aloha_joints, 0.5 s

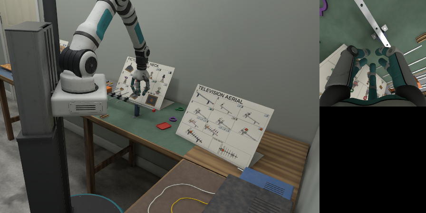R joints -52 36 106 0 38 -80, 379 414 139, 0 0 -100, -67 74 0, 32, tips 0 -23 146, 23 -7 147, 14 19 147, -14 19 146, -22 -7 147. Torso joints 697. Base. Camera 146 -994 676, 23 89 -40, 97 -22 7
[-0.912, 0.634, 1.841, 0.002, 0.666, -1.393, 0.20, 0.000, -0.023, 0.146, 0.023, -0.007, 0.147, 0.014, 0.019, 0.147, -0.014, 0.019, 0.146, -0.022, -0.007, 0.147, 0.697, 0.000, 0.000, 0.000]

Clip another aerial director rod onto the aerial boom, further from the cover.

[-0.915, 0.632, 1.845, 0.001, 0.665, -1.388, 0.20, 0.000, -0.024, 0.146, 0.023, -0.007, 0.146, 0.015, 0.019, 0.146, -0.014, 0.019, 0.146, -0.023, -0.007, 0.147, 0.697, 0.086, -0.019, 0.000]
